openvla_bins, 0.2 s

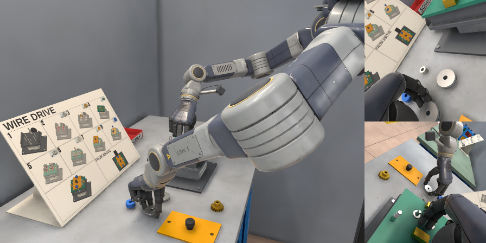R 14 72 923, -1 95 30, -36 27 -89, 29, tips 15 25 124, 24 69 125, 7 69 125, -10 40 66, -21 39 60. L -83 237 753, 0 94 33, 56 27 -78, 33, tips 15 -22 124, 24 -70 126, 6 -70 125, -10 -43 56, -22 -42 51. Base. Camera 486, 0 -94 -33

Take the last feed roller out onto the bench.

128 128 129 128 128 128 56 128 131 128 128 126 128 128 125 128 128 128 128 128 128 128 128 126 127 128 128 128 99 128 129 128 128 126 128 128 126 128 128 128 128 128 128 128 128 128 128
